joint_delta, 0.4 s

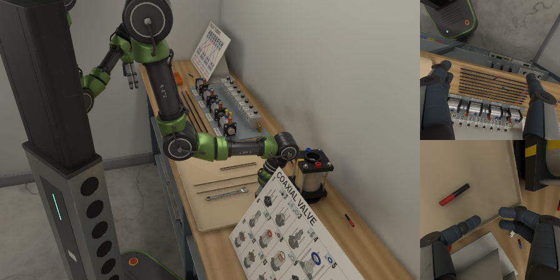R joints 44 3 84 2 -110 10, 365 -504 900, 15 -27 -95, 58 -76 31, 27, tips 0 -23 129, 12 22 130, -12 21 130. L joints 7 -6 130 -34 -99 -135, 414 320 1123, 0 0 -100, 42 91 0, 126, tips 0 75 145, 12 -74 147, -12 -74 147. Torso joints 817. Base. Camera -518 -900 1780, 65 52 -55, 63 -78 1

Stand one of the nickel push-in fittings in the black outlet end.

R491551427224534069501t500500500i500500500m500500500 B500500500
